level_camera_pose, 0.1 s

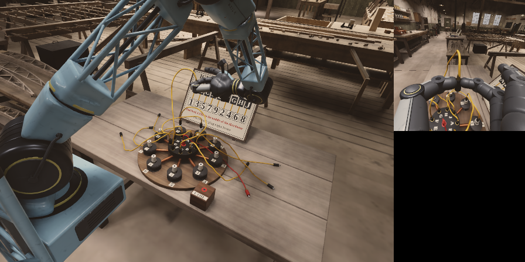R 21 378 915, -78 20 59, 60 -2 80, 5, tips 0 -17 156, 30 94 176, 0 11 159, -30 94 176. Base. Camera 1621, 3 56 83, 100 -6 0
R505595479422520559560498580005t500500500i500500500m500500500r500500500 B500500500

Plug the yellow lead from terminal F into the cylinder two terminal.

R517600481420510559559498580000t500514492m500476484
